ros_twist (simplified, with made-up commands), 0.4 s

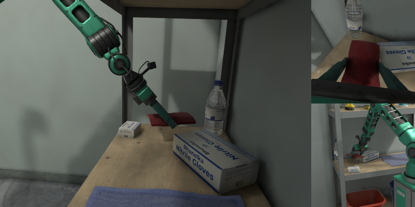R 357 -853 96, 11 -67 -74, -99 -14 -1, 103. Camera -381 -747 347, 97 -7 -25, -6 -100 4

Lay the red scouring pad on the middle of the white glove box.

twist: {linear: {x: -0.070, y: -0.029, z: 0.020}, angular: {x: 0.00, y: 0.01, z: -0.72}}
gripper: {position: 0.103}
